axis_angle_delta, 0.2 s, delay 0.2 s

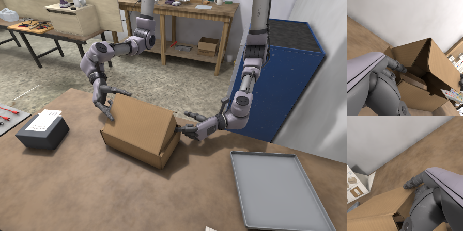R 539 -90 138, -10 94 -33, 93 -3 -36, 70, tips 14 -12 123, 26 103 125, 5 44 74, -11 40 66, -27 38 59. L 453 120 74, 2 -98 -17, -100 -1 -2, 72, tips 15 12 123, 26 -105 125, 5 -44 74, -11 -40 66, -27 -38 60. Base. Camera 892 303 561, -65 -32 -69, -44 90 1

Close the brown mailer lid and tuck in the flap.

right position: 1.1 -0.1 -1.3; rotation: -0.61 0.68 0.41 0.1; gripper: 6.6; thumb: -0.6 0.5 0.1; index: 0.0 0.3 -0.1; middle: 0.0 0.0 0.0; ring: 0.0 0.0 0.0; little: 0.0 0.0 0.0
left position: -0.2 0.1 -0.5; rotation: -0.03 1.00 0.04 1.3; gripper: 7.1; thumb: 0.0 0.0 0.0; index: 0.0 -0.2 -0.1; middle: 0.0 0.0 0.0; ring: 0.0 0.0 0.0; little: 0.0 0.0 0.0
base: 0.0 0.0 0.0
